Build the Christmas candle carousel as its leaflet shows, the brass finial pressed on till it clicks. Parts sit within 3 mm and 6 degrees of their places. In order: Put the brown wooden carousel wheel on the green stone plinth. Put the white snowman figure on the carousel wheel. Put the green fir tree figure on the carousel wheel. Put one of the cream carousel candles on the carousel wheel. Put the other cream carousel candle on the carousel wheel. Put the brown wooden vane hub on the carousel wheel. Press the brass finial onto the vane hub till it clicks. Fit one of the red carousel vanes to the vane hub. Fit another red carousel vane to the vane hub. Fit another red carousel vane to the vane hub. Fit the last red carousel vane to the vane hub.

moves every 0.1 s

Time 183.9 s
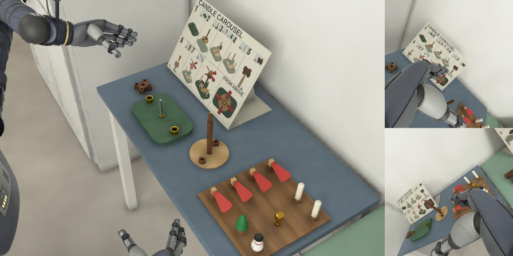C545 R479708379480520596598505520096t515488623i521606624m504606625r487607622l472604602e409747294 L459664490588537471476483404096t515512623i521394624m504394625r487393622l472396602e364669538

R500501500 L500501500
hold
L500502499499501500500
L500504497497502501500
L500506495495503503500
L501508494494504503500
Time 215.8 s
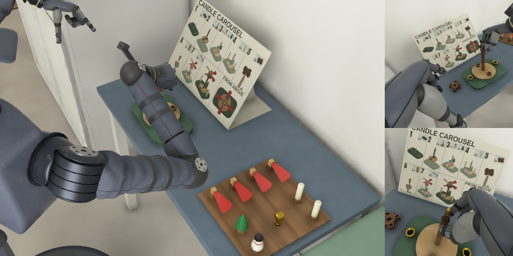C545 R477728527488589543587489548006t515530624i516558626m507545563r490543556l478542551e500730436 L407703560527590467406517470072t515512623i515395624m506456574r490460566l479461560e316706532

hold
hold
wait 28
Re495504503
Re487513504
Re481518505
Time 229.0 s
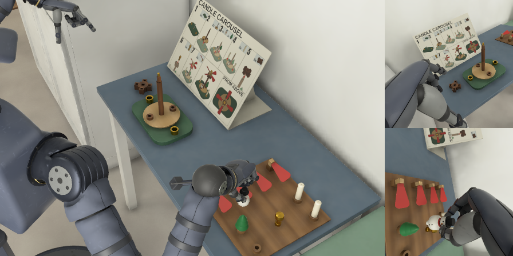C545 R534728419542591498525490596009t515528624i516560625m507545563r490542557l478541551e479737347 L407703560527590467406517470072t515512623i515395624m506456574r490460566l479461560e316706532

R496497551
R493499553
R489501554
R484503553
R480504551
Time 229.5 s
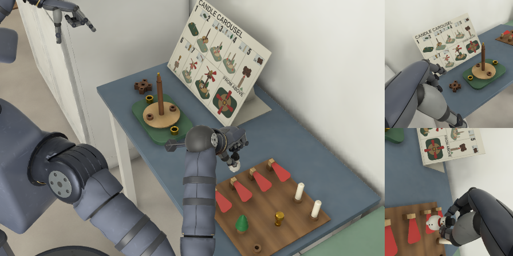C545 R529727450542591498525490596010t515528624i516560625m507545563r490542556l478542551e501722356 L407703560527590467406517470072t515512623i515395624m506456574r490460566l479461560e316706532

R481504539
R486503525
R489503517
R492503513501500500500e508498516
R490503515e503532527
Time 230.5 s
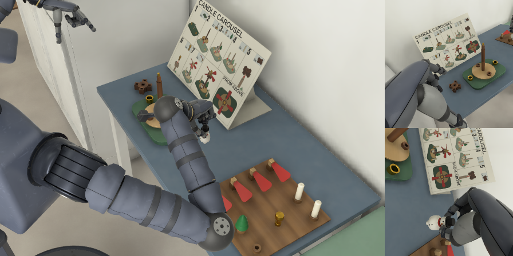C545 R509731479542591499526490596010t515528624i516560625m507545563r490542556l478542551e513725391 L408703560527590467406517470072t515512623i515395624m506456574r490460566l479461560e316706532

R455506529
R454506525
R456507523
R461507524
R467507530
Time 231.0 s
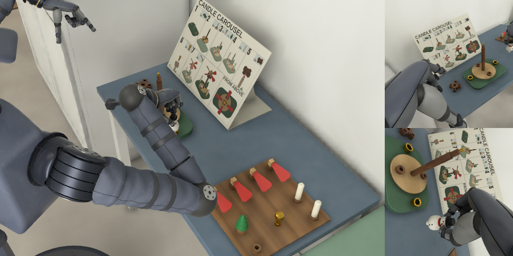C545 R487733492542591499525490596010t515528624i516560625m507545563r490542556l478542551e504735419 L407703560527590467406517470072t515512623i515395624m506456574r490460566l479461560e316706532

R471508538
R471510543
R471511543
R473513540
R476515536
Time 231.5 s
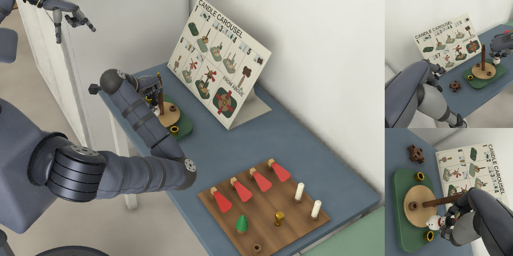C545 R470739516542591498526490596010t515528624i516560625m507545563r490542556l478542551e491736441 L407703561527590467406517470072t515512623i515395624m506456574r490460566l479461560e316706532

R484515525t502512497r499501499e487498517
R492512513
R498507505
hold
hold
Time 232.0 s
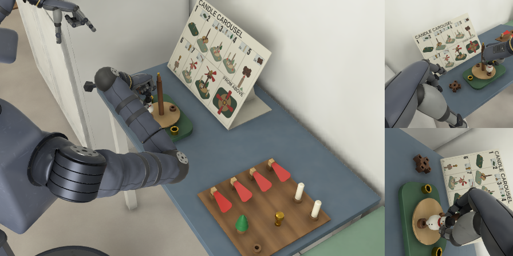C545 R466743523542591499525490596010t516528624i516560625m507545563r490543556l478542551e487736446 L407703560527590467406517470072t515512623i515395624m506456574r490460566l479461560e316706532

hold
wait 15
R500502500
R500503500498500501500
R500505501497500501500
R500505502497500501500
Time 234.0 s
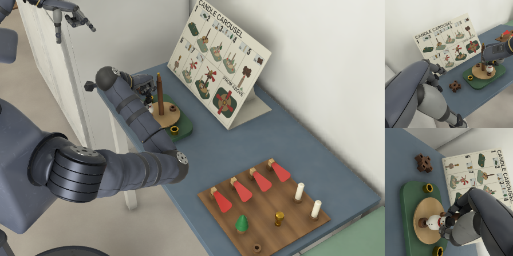C545 R466744523541591497526492596010t516528624i516560625m507545563r490543556l478542551e487736446 L407703560527590467406517470072t515512623i515395624m506456574r490460566l479461560e316706532

R500506501
R500507500
R500508500
R501509500
R500509500
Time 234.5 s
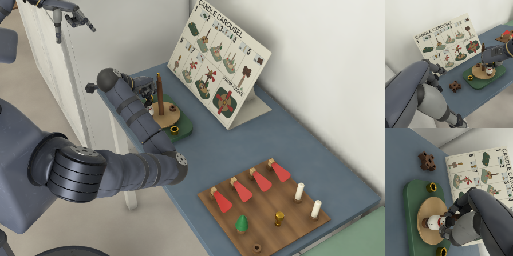C545 R466747523541591495526494596010t516528624i516560626m507545563r490543556l478542551e487738445 L407703560527590467406517470072t515512623i515395624m506456574r490460566l479461560e316706532

R500506500
hold
hold
hold
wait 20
Rt500512497
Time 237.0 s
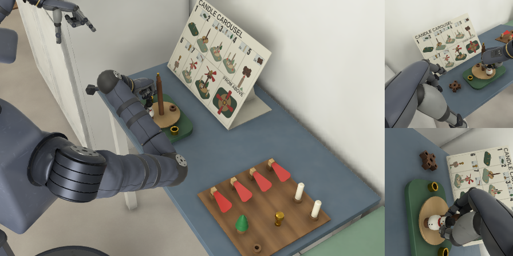C545 R466749523541591495525494596010t516528624i516560625m507545563r490543556l478542551e487738445 L407703560527590467406517470072t515512623i515395624m506456574r490460566l479461560e316706532

hold
hold
hold
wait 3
Rt501507499i501493498
Rt500502500i500498500
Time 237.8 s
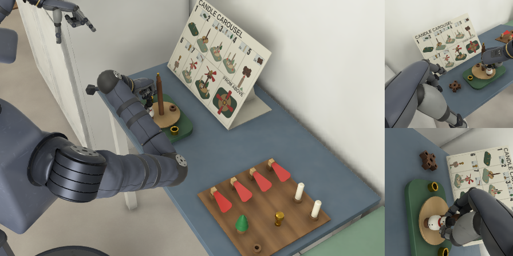C545 R466749523541591495525494596010t515528624i516560626m507545563r490543556l478542551e487738445 L407703560527590467406517470072t515512623i515395624m506456574r490460566l479461560e316706532

Rt500499500i500501500
R500500500t500498500i500502500
R500495500t500497500i500503500
R500488500t500495500i499507500m500500501r500500501l500500501
R500481500t500487500i499516500m500498504r500498504l500498504
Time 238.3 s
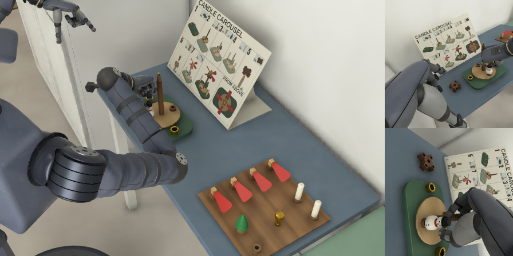C545 R466746523541591495526494596015t515524624i515564626m507545563r490543556l478542551e487737446 L407703560527590466406517470072t515512623i515395624m506456574r490460566l479461560e316706532

R501477497i500515499m500497506r500499504l500499503
R504476488500501502500t500493500m499500506r500498506l501498505
R508479477500503504500m499500506l501500503
R515485464501505507500m499501505r500500504l500500503e518498483
R520491455502506509500m500500504r500500502l500500502e535489470
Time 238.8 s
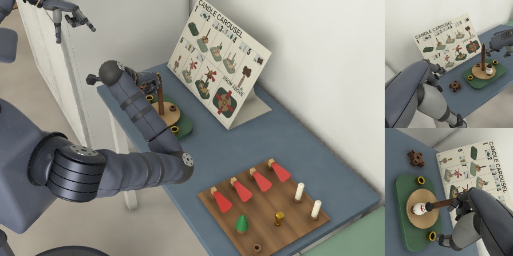C545 R470734512533594495531494595032t515514624i515579625m506543573r490541563l478540557e491735444 L407703561527590466406517470072t515512623i515395624m506456574r490460566l479461560e316706532

R523496450502507510500r500500502e541485460
R525498450502507510500r500500502l501500501e537487454
R524501457502507509500r500500502l501500501e527494454
R525502464502506509500
R533503471503507510500
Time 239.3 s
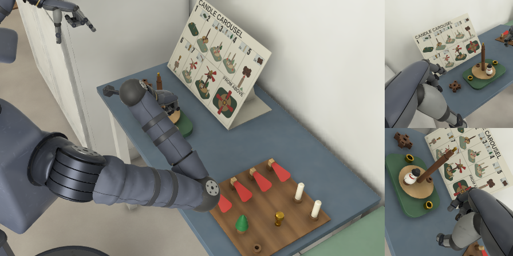C545 R482733489516599498543495590032t515514624i515579625m506544574r490541566l479540559e507731419 L407703560527590466406517470072t515512623i515395624m506456574r490460566l479461560e316706532

R542504474503507510500l500499501
R545504471503507509500
R544504467504507508500
R536504466504506507500
R529504467503504506500
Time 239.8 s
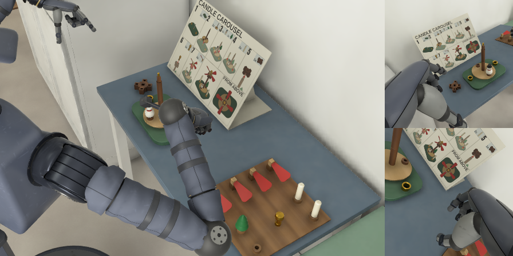C545 R502735474501600503553497585032t515514624i515579625m506544574r490541566l478539560e512725383 L408703560527590466406517470072t515512623i515395624m506456574r490460566l479461560e316706532

R525504469503504505500e493481446
R522503469503504505500e482504459
R519504467502504505500e474521469
R518505462502504505500e468528472
R517505454503505506500
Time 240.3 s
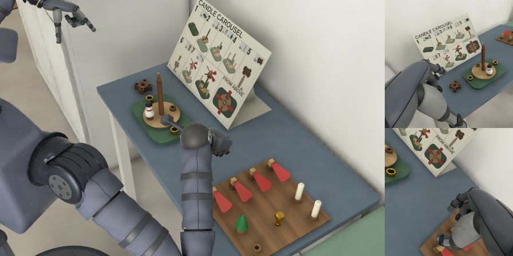C545 R513736454491599510560497580032t515514624i515579625m506544574r490541566l478539560e500728361 L407703560527590466406517470072t515512623i515395624m506456574r490460566l479461560e316706532

R514505447504506507500
R509506444505507508500
R505506449504507507500
R504506458504506507500
R511507465504505507500
